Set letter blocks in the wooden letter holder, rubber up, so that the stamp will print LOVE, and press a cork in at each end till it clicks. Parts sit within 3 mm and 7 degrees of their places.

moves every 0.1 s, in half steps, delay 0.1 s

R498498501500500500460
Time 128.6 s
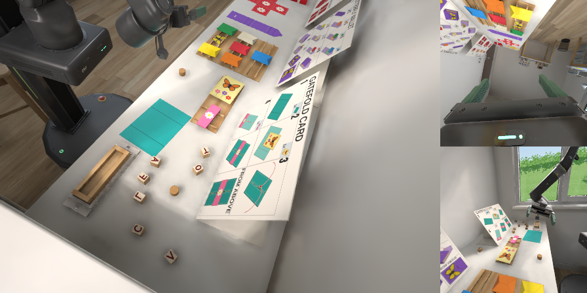C558 R489595426542523588412533534110e426499403

R495500493496500501460
R490500480489502506460
R483500461483504511460
R475502445475506514464
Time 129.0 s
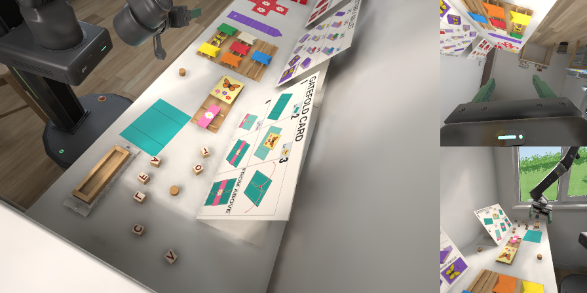C558 R488595422542531585411531533064e422497404

R471504434470508518500
R470502428469508518500
R470502426467508519500
R470502426467508519500
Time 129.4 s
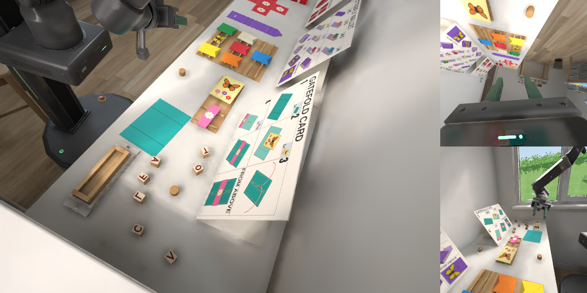C558 R482596406541554573409527532047e413493407

R468502427467506519500
R469502424465506522500
R469500424465508522500
R467500425467508519500
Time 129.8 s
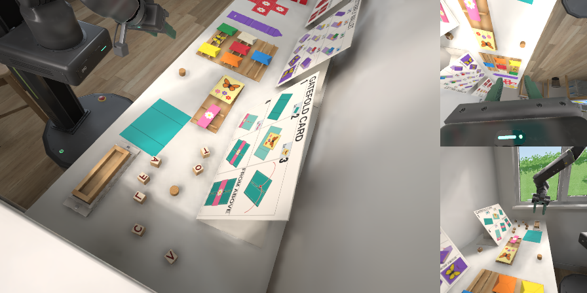C558 R475596390535576555407521531047e406490410

R467500425467508519500
R468500422467508519500
R467500425467508519500
R466498423465506522500
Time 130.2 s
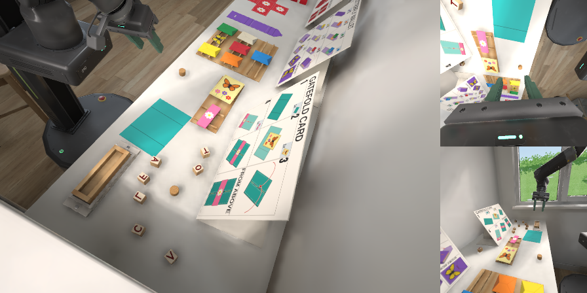C558 R469596373527590534407516532047e403489412

R466498423465506522500
R466498423467508519500
R466496423467508519500
R466496423465508522500
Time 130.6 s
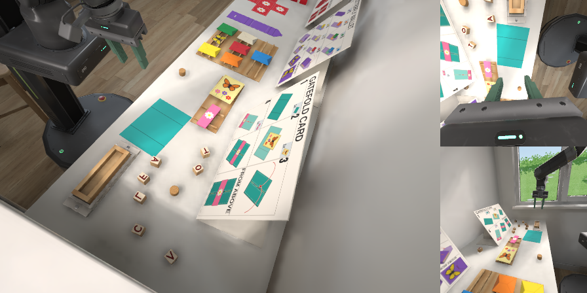C558 R461595356514599510406510534047e403489412

R466496423465508522500
R464494424465506520500
R464494422467506519500
R464494424467508519500
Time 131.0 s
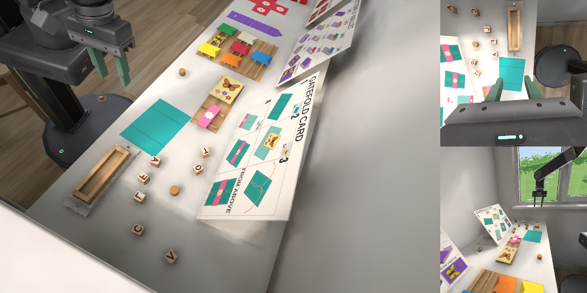C558 R453594337497598482407504538047e405490410

R466494423467508521500
R467492425465508522500
R468492433469506518500
R472494444473504514500
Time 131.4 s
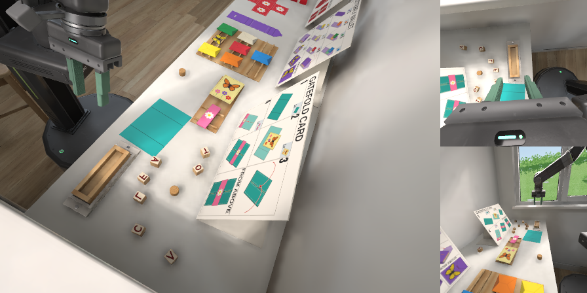C558 R448593323484592463409501542047e408491406

R480494458481504512500
R487496473486502508500
R492498484491502505500
R492498490493502505500
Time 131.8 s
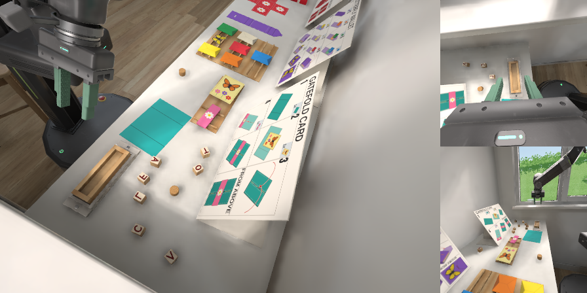C558 R445592316478586454410500544047e410493404

R495498493
hold
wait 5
R497498503
hold
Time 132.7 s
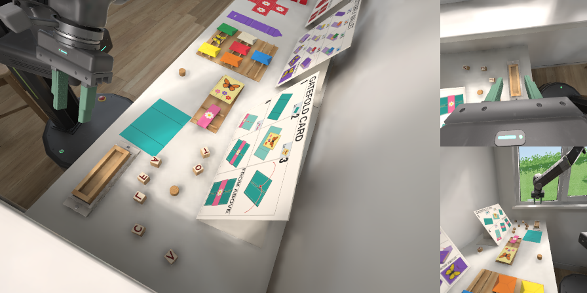C558 R444592315477585453410500544047e410493403

R497496503
hold
R499498503
hold
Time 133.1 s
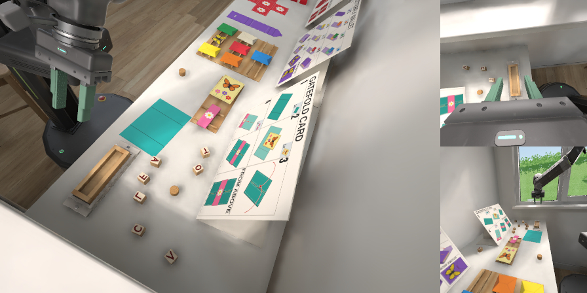C558 R444592315477585453410500544047e410493404

B505499500
B516495500
B531490500
B544486500
B551484500
